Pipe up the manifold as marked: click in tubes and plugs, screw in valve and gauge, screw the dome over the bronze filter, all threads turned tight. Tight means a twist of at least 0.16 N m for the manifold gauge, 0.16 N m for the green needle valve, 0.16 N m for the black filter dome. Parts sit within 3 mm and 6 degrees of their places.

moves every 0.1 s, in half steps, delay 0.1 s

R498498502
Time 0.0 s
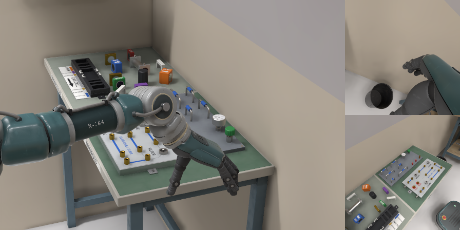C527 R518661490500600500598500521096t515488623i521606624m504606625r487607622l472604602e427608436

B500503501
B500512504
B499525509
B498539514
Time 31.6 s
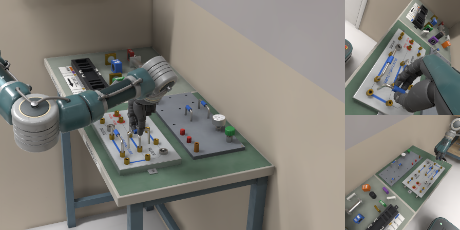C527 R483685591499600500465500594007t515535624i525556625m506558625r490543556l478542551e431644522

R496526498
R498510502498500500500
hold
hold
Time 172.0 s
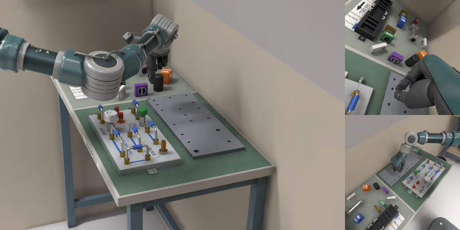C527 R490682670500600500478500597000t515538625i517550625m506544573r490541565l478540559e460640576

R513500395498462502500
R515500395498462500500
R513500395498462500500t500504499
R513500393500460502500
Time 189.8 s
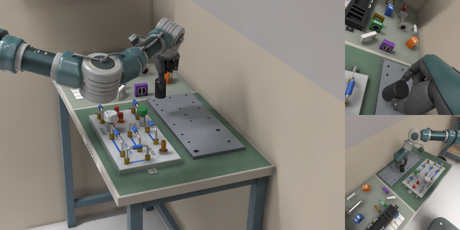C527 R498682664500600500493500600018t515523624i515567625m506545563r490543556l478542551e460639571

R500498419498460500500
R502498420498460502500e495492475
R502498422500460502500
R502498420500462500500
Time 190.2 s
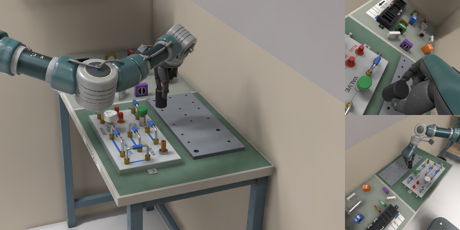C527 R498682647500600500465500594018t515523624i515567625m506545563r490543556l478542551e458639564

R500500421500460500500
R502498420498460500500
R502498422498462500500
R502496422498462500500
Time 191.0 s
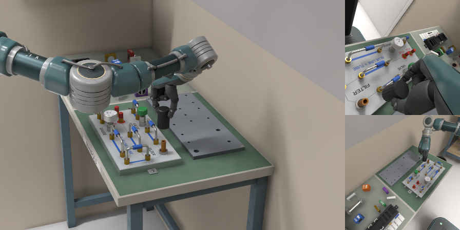C527 R500682613499600500422499563018t515523624i515567625m506545563r490543556l478542551e455637554

R499516460
R498512486
Rt501512498i501487497m500500499
Rt501507499i500492498
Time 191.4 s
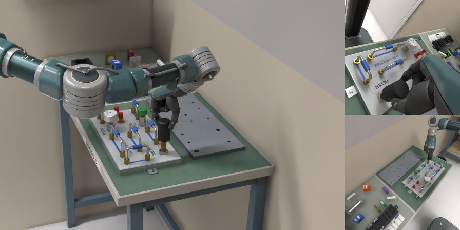C527 R500684602500600499421500561018t515524624i516567626m506545563r490543556l478542551e453637550

hold
Rm500500501
Rt501509498r500499500
hold
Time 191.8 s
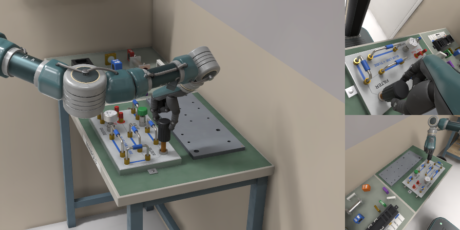C527 R500684602500600499421500561019t515522624i515567626m506545562r490543556l478542551e453637550

hold
Rt500509498i501491498
Rt500510498i501490498r500501500
Rm500500499
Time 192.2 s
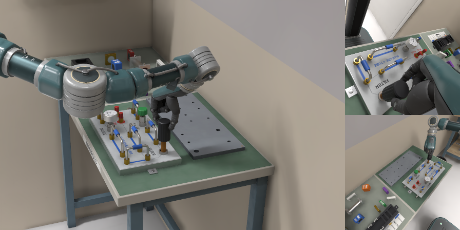C527 R500684602500600499421500561019t515523624i515568626m506545563r490542556l478542551e453637550

hold
R498500504t501511498i502489497
R497502506500500502500
R497506506
R498508504
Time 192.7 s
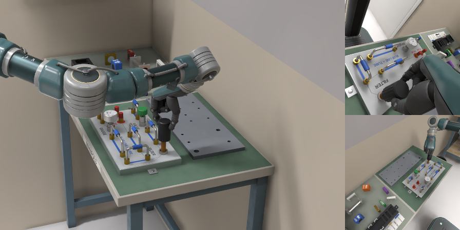C527 R501685603499600499421500561019t515523624i515567626m506545562r490543556l478542551e454637550

R498510500
R498510500
R496510501
R496510501
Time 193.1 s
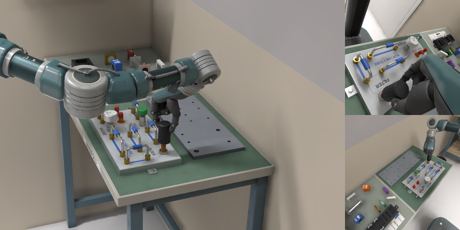C527 R501687603499600499421500561019t515523624i515567625m506545562r490543556l478542551e454638551

R496508501
R498508502
R498508502
R498510500
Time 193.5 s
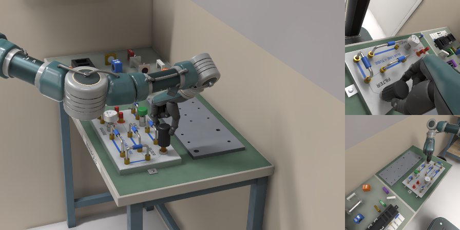C527 R501689603499600499421500561019t515523624i515567625m506545562r490543556l478542551e454639551

R496510500
R496508500
R496508501
R498510502
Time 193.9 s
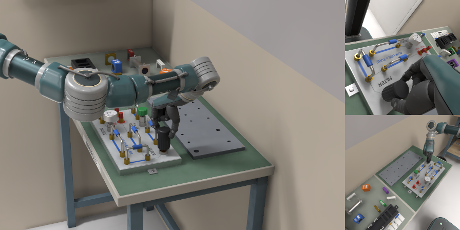C527 R501691603499600499421499561019t515523624i515567625m506545562r490543556l478542551e453640551

R498510502
R498510500
R496508500
R496508501
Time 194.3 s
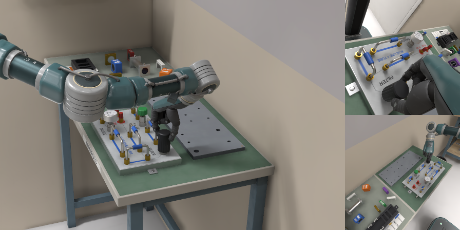C527 R501694603499600499421500561019t515523624i515567625m506545562r490543556l478542551e453641552

R498506502
hold
R498502500i501487497
Rt501512497i502485496
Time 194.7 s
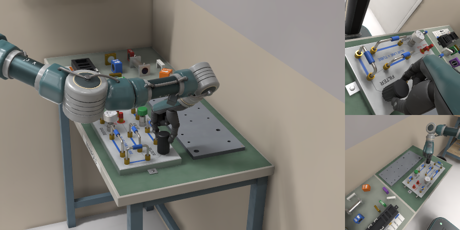C527 R501695603499600499421500561018t515524624i515568625m506545562r490543556l478542551e453642552

Rt501514497i502484496
R498500498500506500500t502522494i504476492m500500501
R496500498500518498500t502525492i505472490
R497500496500536496500t502526492
R497500496500554498500e474496448
R497500496500576498500t505525492i499472489m500500499
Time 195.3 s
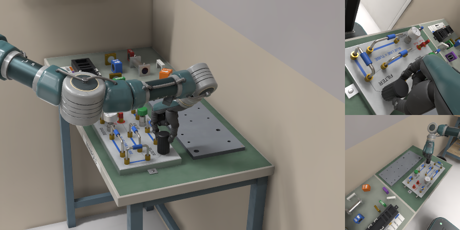C527 R501695603500600500429500571016t513525624i520568626m506545563r490543556l478542551e451642548

R497502496498598498500
R496500498500608498500t509525492
R498500498500608500500
R496500500500602500500
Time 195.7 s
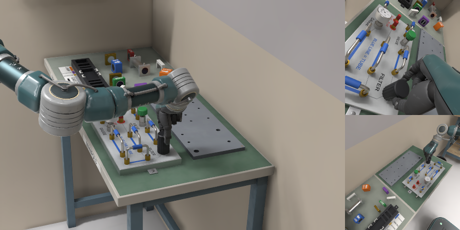C527 R501695603501600499486501599016t514525624i514567625m506545562r490543556l478542551e442640532

R494500499500592498500e463472455
R494500501500582498500
R494500501500578500500
R494500503500578500500
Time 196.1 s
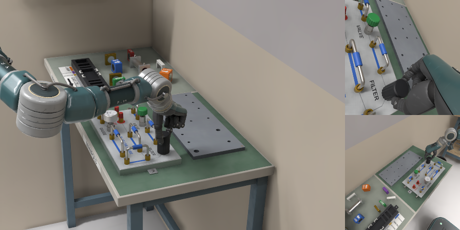C527 R501695602500600499550501587016t516525624i515567625m506545562r490543556l478542551e434635523

R494502503500578498500e492524499
R493500505500582498500e497548510
R495500505500596498500t503526491i505473490e511560528
R497500506500610498500
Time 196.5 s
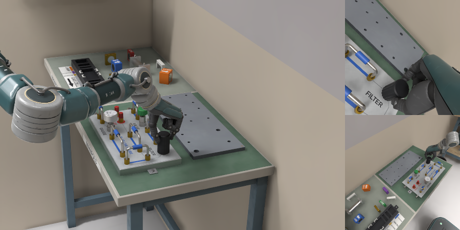C527 R501695602500600499588501547016t516525624i515567625m506545562r490543556l478542551e432639522

R497500506500618498500
R497500506500612498500t503518496i502482495
R497498506498596498500t502504499i499496499
R499498506498564498500t503500500i499501500
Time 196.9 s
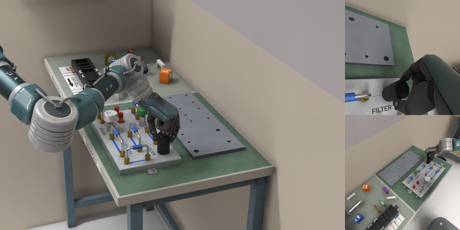C527 R500695602500600500595500470017t512524624i516567625m506545562r490543556l478542551e439651534

R500500504500502500500t503499500i500502500
R498498502500446500500t503499500i500502500
R496498498500408500500t502499500
R496498500500392500500t500495500i500506500m500499503r500499502l500499501e455446422
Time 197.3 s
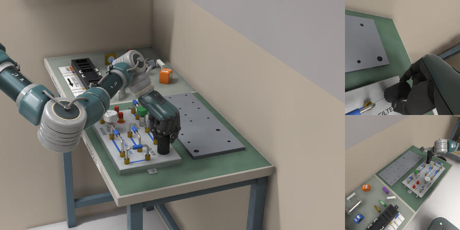C527 R501695603500600500593500462021t515521624i515570626m506545562r490543556l478542551e440653537

R496498501500386500500t500495500m500499506r500498505l500500503
R496498503500390500500t500497500r500499504l500499504e470444450
R498498502502402500500m500500506r500497504
R500496500502414500500t500501500m500500506r500498504l501497504
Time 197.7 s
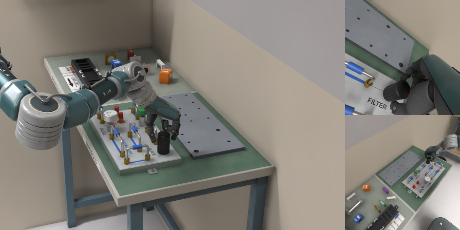C527 R500696602500600498592501538028t515517624i515575626m506544567r490542560l478541554e433642524

R498498500502418500500l501498503
R498498502502418500500m500500503r500500502l501499503
R498498502502418500500r500500502
R498498502502414500500
